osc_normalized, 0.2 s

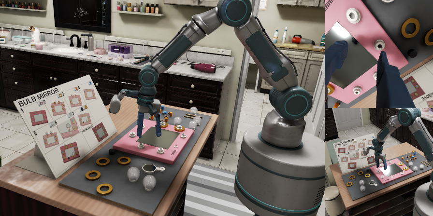R 441 393 92, 6 7 -100, 54 84 9, 62. Base. Camera -321 1061 609, 65 -67 -37, -70 -71 6

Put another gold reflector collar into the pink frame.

[-0.025, 0.304, -0.021, 0.012, 0.005, 0.021, -0.39, 0.000, 0.000, 0.000]
